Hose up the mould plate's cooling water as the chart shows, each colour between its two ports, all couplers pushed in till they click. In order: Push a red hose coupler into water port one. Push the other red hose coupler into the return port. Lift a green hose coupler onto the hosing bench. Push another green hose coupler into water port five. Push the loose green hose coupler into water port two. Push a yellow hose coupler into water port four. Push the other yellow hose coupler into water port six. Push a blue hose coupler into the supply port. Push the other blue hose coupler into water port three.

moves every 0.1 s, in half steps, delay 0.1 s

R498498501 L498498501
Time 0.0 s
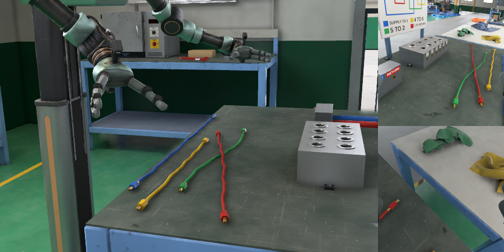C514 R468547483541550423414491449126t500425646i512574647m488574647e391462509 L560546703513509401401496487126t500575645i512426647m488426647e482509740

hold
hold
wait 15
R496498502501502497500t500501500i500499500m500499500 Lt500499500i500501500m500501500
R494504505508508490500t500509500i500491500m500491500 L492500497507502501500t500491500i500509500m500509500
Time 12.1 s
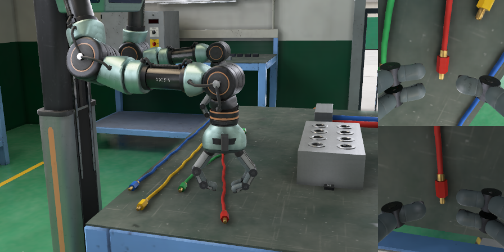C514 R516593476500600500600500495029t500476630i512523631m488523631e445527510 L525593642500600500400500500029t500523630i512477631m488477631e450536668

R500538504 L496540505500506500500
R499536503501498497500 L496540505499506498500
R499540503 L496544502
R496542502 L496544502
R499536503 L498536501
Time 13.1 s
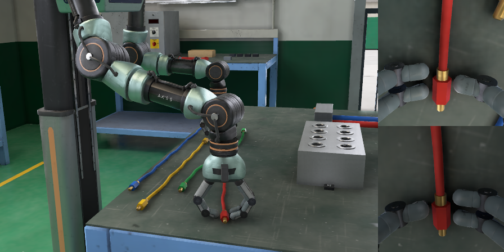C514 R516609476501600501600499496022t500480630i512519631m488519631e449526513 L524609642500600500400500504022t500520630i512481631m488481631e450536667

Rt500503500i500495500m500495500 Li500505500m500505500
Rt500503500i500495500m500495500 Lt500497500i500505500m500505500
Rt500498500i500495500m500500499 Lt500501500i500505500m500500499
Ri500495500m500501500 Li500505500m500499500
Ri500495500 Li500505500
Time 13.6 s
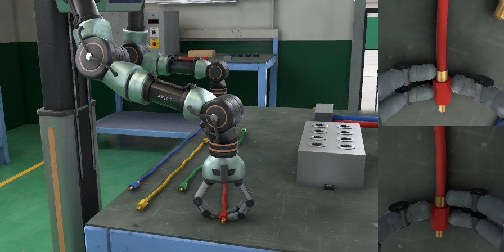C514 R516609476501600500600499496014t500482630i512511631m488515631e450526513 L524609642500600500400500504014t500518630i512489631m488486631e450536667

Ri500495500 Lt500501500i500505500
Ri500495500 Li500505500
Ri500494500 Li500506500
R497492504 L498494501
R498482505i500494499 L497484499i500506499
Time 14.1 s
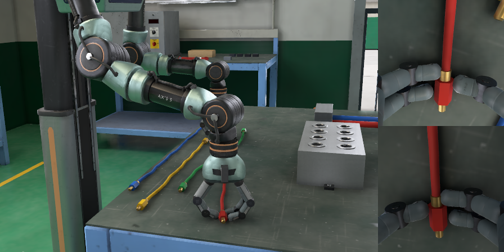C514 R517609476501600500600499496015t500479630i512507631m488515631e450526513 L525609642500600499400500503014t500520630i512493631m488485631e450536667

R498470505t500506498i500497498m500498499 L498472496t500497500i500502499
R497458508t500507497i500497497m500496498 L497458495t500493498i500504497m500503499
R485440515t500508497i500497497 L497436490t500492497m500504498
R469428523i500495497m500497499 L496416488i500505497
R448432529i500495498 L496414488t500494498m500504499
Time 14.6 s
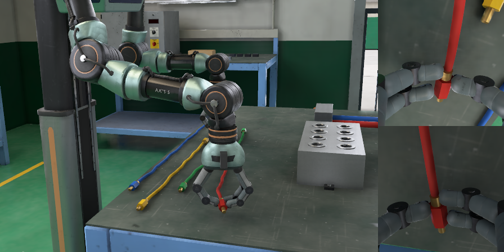C514 R516601478501600500600499496010t500482629i512506632m488513630e444528513 L524601641500600499400500503010t500517630i512495632m488487630e449536666

R433442532i500495497 L496428493t500494497i500506496
R431454531501500502500i500495497 L496456497t500493497i500507496m500504499
R441464526 Li500508495m500504498
R464480517 L500498500501500502500t500492496i500509495m500505498
Lt500491496m500506498
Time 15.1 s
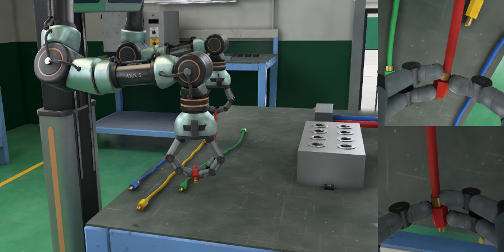C514 R501587485501600500600499496009t500483629i512506632m488513630e425530510 L524586639500600499400501503008t500516630i512495632m488488630e449536664

Lt500491495i500509495
Rt500505498i500494497m500497499 Lt500490495i500510494m500507497
hold
Rt500506498
R496496502t500507497i500493496m500496499 L495498503t500489494i500510494m500508497
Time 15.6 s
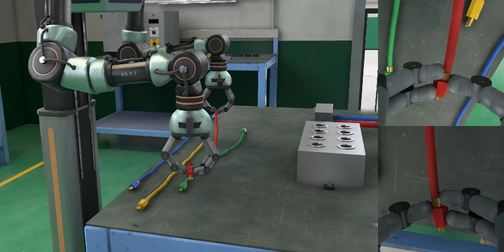C514 R499586486500600500600500496009t500483629i512506632m488513630e423529510 L524586639500600500400500503007t500516630i512496632m488488630e449536664

L496498505
Rt500507496i500492495m500495498
hold
Rt500508496i500491495m500494497
Rt500509496i500490495m500493497
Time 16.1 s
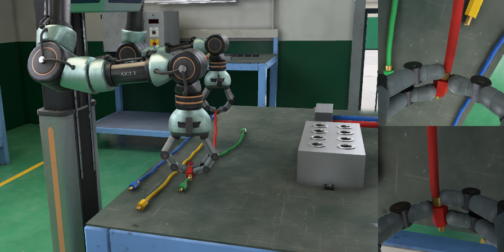C514 R499586486500600500600500496008t500484629i512506632m488513631e423529510 L524586639500600500400500503007t500516630i512496632m488488631e449536664

Rt500509495i500490494 B501503503
Rt500510495i500489494m500492496 B502512510
Ri500489493 B503526520
B504540531
B506552541
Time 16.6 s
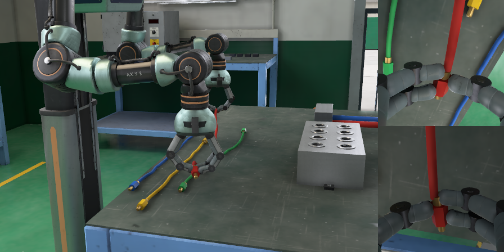C514 R506587493500600501600500500008t500484629i512505633m488512631e432529519 L525586648500600501400500500007t500516630i512496632m488488631e450536674

B506559547
B506565551
L496498500 B506564551
B506561550
B505554545
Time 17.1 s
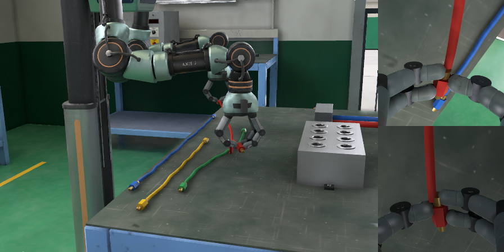C514 R534586536500600500599500515008t500484629i512505633m488512631e454529544 L528586691500600500401500484006t500516630i512496632m488488631e449536701

B505547538
R498498498 B504535528
B503522518
hold
hold
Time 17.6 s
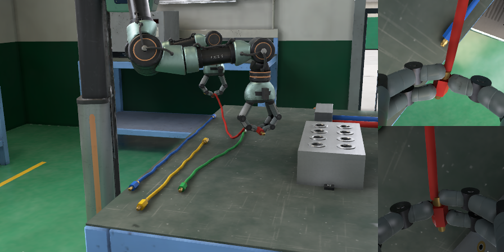C514 R550585571500600500596500528008t500484629i512505633m488512631e470529569 L525587724500600499404499472006t500516631i512496632m488488631e446536723

hold
hold
hold
hold
hold
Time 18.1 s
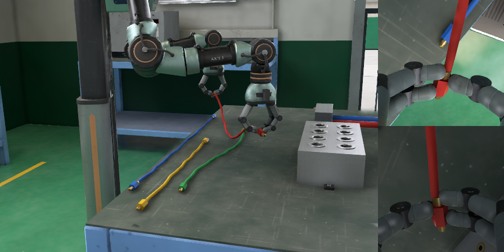C514 R550586568500600501596500527008t500484629i512505633m488512631e470529568 L525586722500600500404500472006t500516631i512496632m488488631e446536723

hold
hold
R506498509500490498500 L512498496500516500500
R514498526499478496500 L526498498500532500500
R525498541497468496500 L542498497500548500500
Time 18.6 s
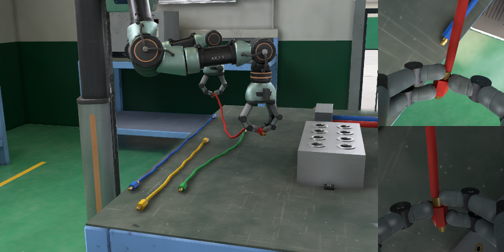C514 R551586570501600500595499532008t500484629i512505632m488512631e471530571 L527586722500600500402500479006t500516631i512496632m488488631e449537722

R530500548497462494500 L550500498500558500500
R532498550495458495500 L554498495500562500500
R530498550495456495500 L556498493500564498500
R528498548495458495500 L554496493500562498500t500488493i500510494m500508496
R528498550495458495500 L554498493500564498500
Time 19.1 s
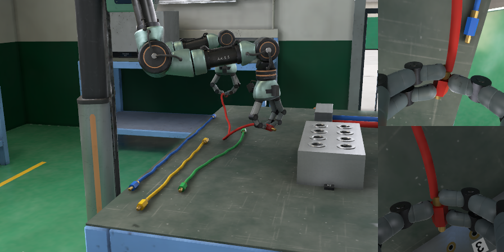C514 R559586582505600498578497563008t500484629i512505632m488512631e477534585 L540586721500600500405500531006t500516631i512496632m488488631e463537720

R530498550495458495500 L554498493500564500500t500487492i500511493m500509495
R532500550495458495500t500510495 L554498495500564500500
R532506550493458495500 L554496495500562500500t500486492i500512493m500510495
R532510546493460495500 L554498493500562498500t500485490i500512492m500511494
R528530538495466495500 L554498493500564498500t500488493i500510494m500509496
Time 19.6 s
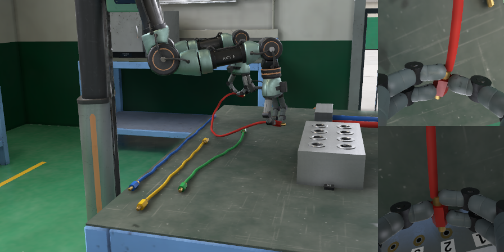C514 R567587595510599496549498587007t500484629i512505632m488512631e482534598 L555586720499600500436500577006t500516631i512497632m488488631e477535719

R522546525497476496500 L552496494500562500500
R514544512498486498500t500511494i500489493m500491495 L539496494500548500500
R507532503t500512493i500488492m500490495 L526496496500530498500
R500514500500500498500t500513492i500487491m500489494 L510498498500514498500
Rt500510495i500489494m500492496
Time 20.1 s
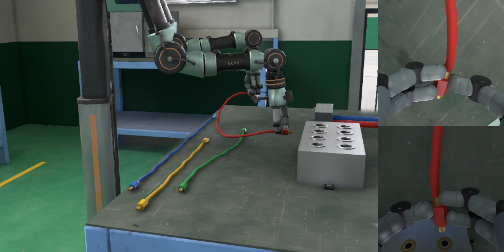C514 R572597600513599496535500594007t500485629i512505632m488512631e484534602 L566586719500600500472500596006t500516631i512497632m488489631e486533719

hold
R498498500 L496498501500500500500
R500500498i500489493
R510502496500498502500
R521504493501498504500
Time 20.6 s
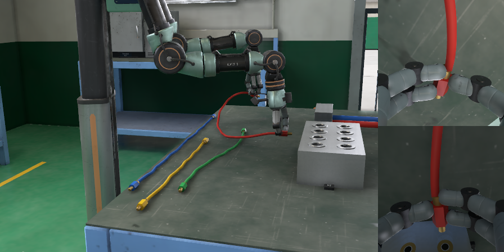C514 R572597600513599496535499594007t500485630i512505633m488512631e485533601 L565586719500600500473500596006t500516631i512497632m488489631e486533719

R533502489
R536498486
R531496489
R519496493m500491495
R512498496
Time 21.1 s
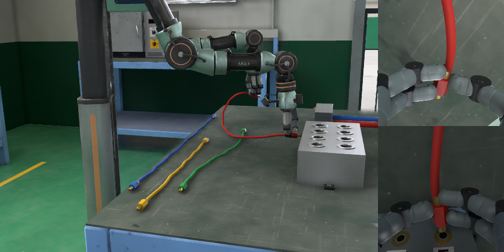C514 R580598597511599496534500594007t500485630i512505633m488512631e494530600 L566586719500600500473500596006t500516631i512497632m488489631e486533719

R512498496
R514498496
R515496494
R521496493t500512493i500488492m500491495
R527496490t500513493i500487492m500490495
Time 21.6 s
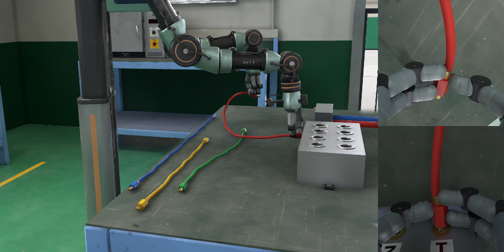C514 R583598596511599496534500594007t500485630i512505633m488512631e498528599 L565586719500600500473500596006t500516631i512497632m488489631e486533719

R530496487t500514492i500486491m500489494
R536494486
R538494484
R538494484
hold
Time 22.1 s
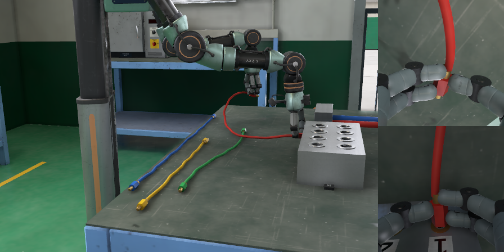C514 R584598596510599496534500594006t500485629i512504632m488512630e502526599 L564586719500600500473500596006t500516631i512497632m488489631e486533719

hold
R519496491
R509496494
R500496498
R492496501
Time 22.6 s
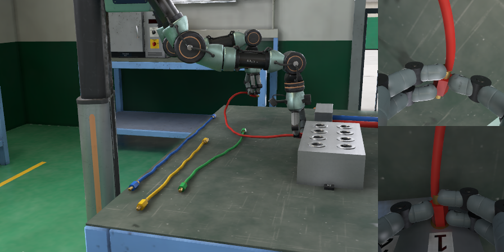C514 R585598596511599496534500594006t500485629i512504632m488512631e500527599 L565586719500600500473500596006t500516631i512497632m488489631e486533719

hold
hold
R494498501t500511494i500489493m500491495
Ri500490494
Ri500489493
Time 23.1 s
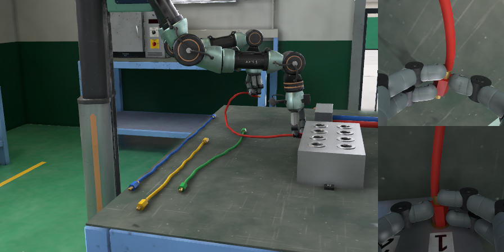C514 R585598596512599496534500594007t500485630i512504632m488512631e498528599 L566586719500600500473500596006t500516631i512497632m488489631e486533719

R496498501t500508495i500495495m500494496
R500500500t500501498i500506497m500501498
R500498500t500495499i500514498m500507499
R500496500t500494500i500515499m500508500
R498488500t500494501i500513500
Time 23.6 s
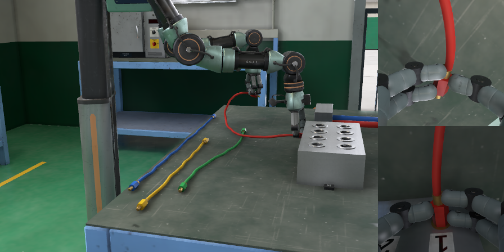C514 R584598596511599496534500594011t500484629i512510631m488514630e499528599 L565586719500600500473500596006t500516631i512497632m488489631e486533719

R492478501t500497501i500506500 L500498500
R480446503502502498500i500501500m500501500
R468414503503506493500t500499500i500501500m500502500
R459410494505518481500t500498500m500502500
R453430483511532468500i500502500m500502500
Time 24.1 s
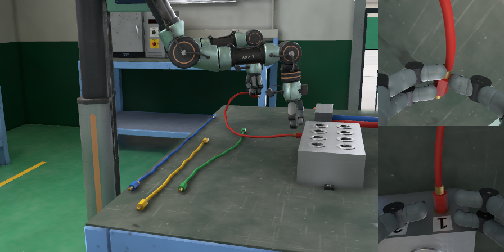C514 R581585596515599497537497593026t500478629i512521630m488521631e490532597 L566586719500600500473500596006t500516631i512497632m488489631e486533719

R454450477518540461500
R457464474522542458500
R461472474524540458500
R464474475526538459500
R464474475528536461500
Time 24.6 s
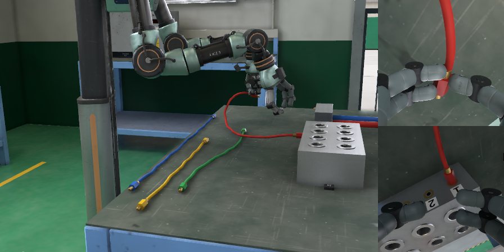C514 R571574590548588503560465572029t500476630i512523631m488522631e462535582 L565586719500600500473500596006t500516631i512497632m488489631e486533719

R463474473532534460500
R464474475534530460500
R464474475536530460500
R469478481531524467500
R475482486524516474500
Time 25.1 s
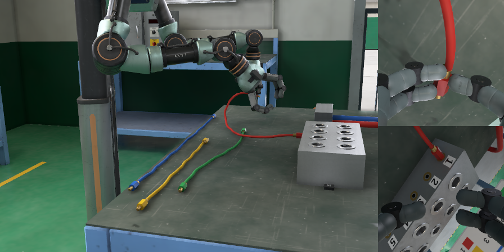C514 R563567583576565508558428538029t500476630i512523631m488522631e439524563 L565586719500600500473500596006t500516631i512497632m488489631e486533719

R487490492516508485500
hold
R498498500
hold
hold
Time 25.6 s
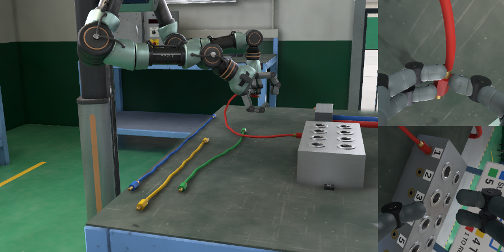C514 R561565582581557510553420528029t500476630i512523631m488522631e436521559 L566586719500600500473500596006t500516631i512497632m488489631e486533719

B501493494
B502480481
B502465467
B502453455
B503443447
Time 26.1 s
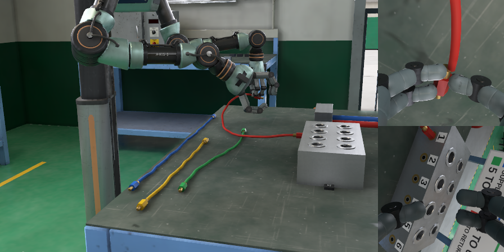C514 R556565566582558504555420525029t500476630i512523631m488522631e428520548 L570587703500600499479501598006t500516631i512497632m488489631e491533702

B503438442
B502438441
B502443446
B502453455
R498494510497502499500 B502465466
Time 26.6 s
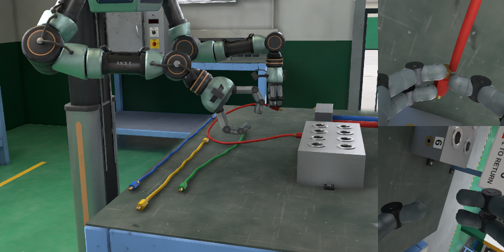C514 R535566513581557488559420513029t500476630i512523631m488522631e407520523 L575586644500600501499499600006t500516631i512497632m488489631e498533662

B501479479
hold
hold
hold
R499498503
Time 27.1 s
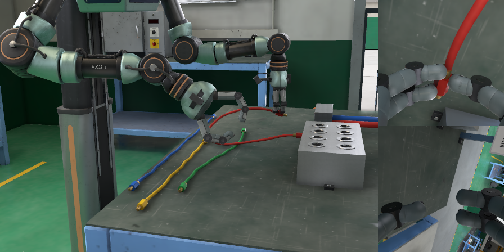C514 R528565502580557483559420510029t500476630i512523631m488522631e402521520 L575586631500600500504500600006t500516632i512497632m488489631e499533655

hold
hold
hold
hold
hold
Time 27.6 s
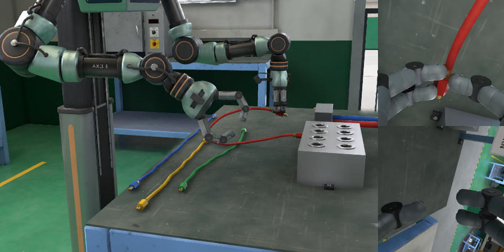C514 R528565501580557483559420510029t500476630i512523631m488522631e402521520 L574586630500600500504500600006t500516632i512497632m488489631e499533655

L515498521495504491500
L532496540493508481500
L550498562493512472500t500486492i500510494m500509496
L558504569491512469500t500487492m500508496
L558524565492512471500m500509496
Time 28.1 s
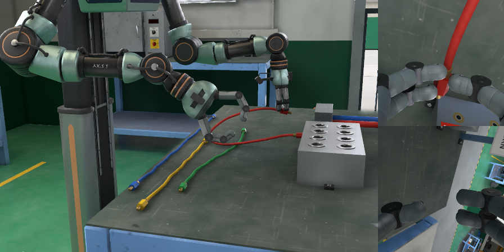C514 R528565502580557483559420510029t500476630i512523631m488522631e402521520 L581586637511599496509503600006t500516632i512497632m488489631e498534663

L551544550493510474500t500486491
L532548528t500485490i500511493m500510495
L514538509t500484489i500512492m500511494
L503520496499500498500t500483489
Lt500486491i500510494m500509495
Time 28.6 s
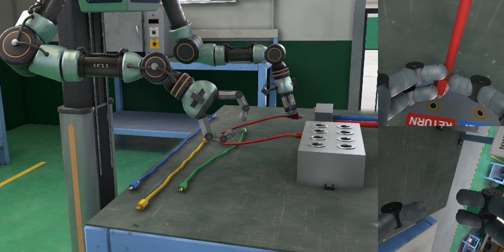C514 R528565502580557483559420510029t500476630i512523631m488522631e402521520 L592596648527596491517505598005t500516632i512498632m488489631e499533673

hold
hold
L509502500499500498500m500509496
L522506495500498496500
L535504489
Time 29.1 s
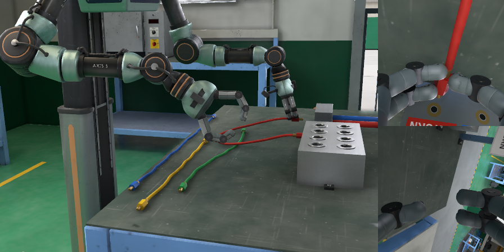C514 R528565502580557483559420510029t500476630i512523631m488522631e402521520 L593596647529595490517505598005t500516632i512498632m488489631e501533672

L540500486
L533496490
L520496494
L512498496
L510498497
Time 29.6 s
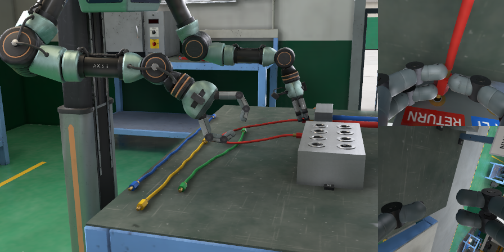C514 R528565502580557483559420510029t500476630i512523631m488522631e402521520 L602597645530595491516504599005t500516632i512498632m488489631e508530669

L512498496
L514498497t500485490i500511493m500510495
L513500498t500484489m500511494
Lt500483489i500512492m500512494
Lt500483488
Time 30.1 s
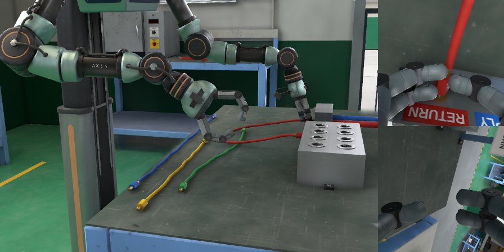C514 R527565502580557483559420510029t500476630i512523631m488522631e402521520 L603597644530595491516504599005t500516632i512498632m488490630e510529667

hold
L504498500
L513498498
L522498495
L531498491
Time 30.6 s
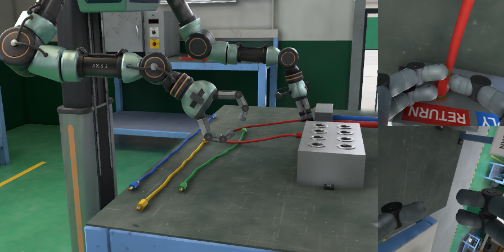C514 R527565502580557483559420510029t500476630i512523631m488522631e402521520 L604597644529595491516504599005t500516632i512498631m488490630e511528667

L537496490
L540496491
hold
L532498493
hold
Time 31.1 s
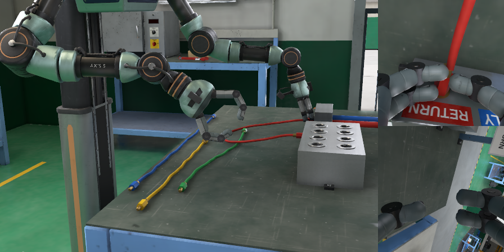C514 R526565502581557483559420510029t500476630i512523631m488522631e402521520 L605597643528595491516504599005t500516632i512499631m488490629e514527665

L521498496498500496500
L512498501
L502498504
L496498505
L495498503
hold
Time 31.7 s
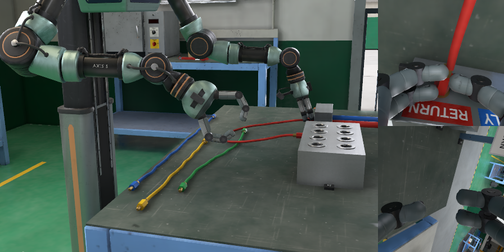C514 R528565502580557483559420510029t500476630i512523631m488522631e402521520 L605597643530595491516504599005t500516632i512499631m488490630e511529667

Lt500484489m500510495
Lt500486491i500508495m500508497
hold
Lt500491494i500502497m500503498
L498498501t500499497i500490499m500496499
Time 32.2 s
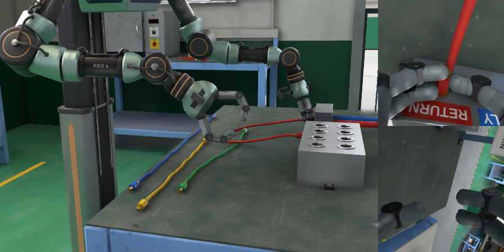C514 R528565502580557483559420510029t500476630i512523631m488522631e402521520 L605597643530595491516505599005t500516632i512499631m488490630e511529667

Lt500504497i500483499m500491500
L498496501t500506498i500484499m500490500
L496488502t500506499i500488500m500492501
L491474505t500503500m500496501
L480440508497496499500i500498501
